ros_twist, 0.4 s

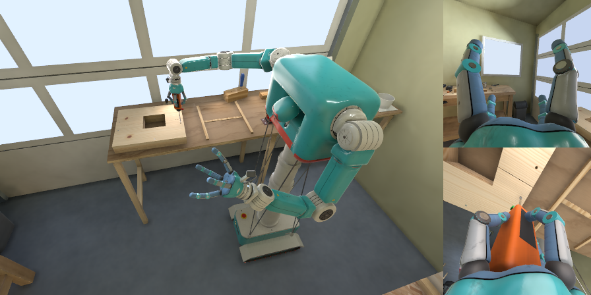R 557 -435 214, 4 3 -100, -95 30 -3, 35, tips 0 -24 121, 25 0 120, 0 24 120, -24 0 121. L 513 282 420, 82 -24 51, -55 -52 65, 126, tips 0 73 123, 73 0 123, 0 -73 123, -73 0 123. Base. Camera 564 667 910, -18 -69 -70, -97 22 3

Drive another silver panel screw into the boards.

right_twist: {linear: {x: -0.002, y: 0.000, z: -0.006}, angular: {x: 0.00, y: 0.00, z: 0.00}}
right_gripper: {position: 0.020}
right_thumb: {thumb_x: 0.000, thumb_y: 0.000, thumb_z: 0.000}
right_index: {index_x: 0.000, index_y: 0.000, index_z: 0.000}
right_middle: {middle_x: 0.000, middle_y: 0.000, middle_z: 0.000}
right_ring: {ring_x: 0.000, ring_y: 0.000, ring_z: 0.000}
left_twist: {linear: {x: 0.000, y: 0.000, z: 0.000}, angular: {x: 0.00, y: 0.00, z: 0.00}}
left_gripper: {position: 0.126}
left_thumb: {thumb_x: 0.000, thumb_y: 0.000, thumb_z: 0.000}
left_index: {index_x: 0.000, index_y: 0.000, index_z: 0.000}
left_middle: {middle_x: 0.000, middle_y: 0.000, middle_z: 0.000}
left_ring: {ring_x: 0.000, ring_y: 0.000, ring_z: 0.000}
cmd_vel: {linear: {x: 0.000, y: 0.000}, angular: {z: 0.000}}
